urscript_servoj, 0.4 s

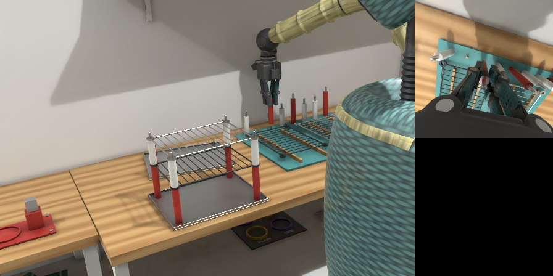R joints 135 29 22 79 -40 -66 26, 862 -377 128, 0 -1 -100, -20 -98 1, 15. Torso joints 531. Base. Camera -422 780 651, 78 -52 -36, -58 -81 -8
servoj([2.3552, 0.5063, 0.3762, 1.3847, -0.6989, -1.1540, 0.4574])
rq_move(220)
set_torso([0.531])
set_base([0.000, 0.000, 0.0000])

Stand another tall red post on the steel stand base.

servoj([2.4589, 0.5006, 0.3748, 1.5272, -0.7055, -1.1447, 0.5450])
rq_move(255)
set_base([0.000, 0.000, 0.0003])
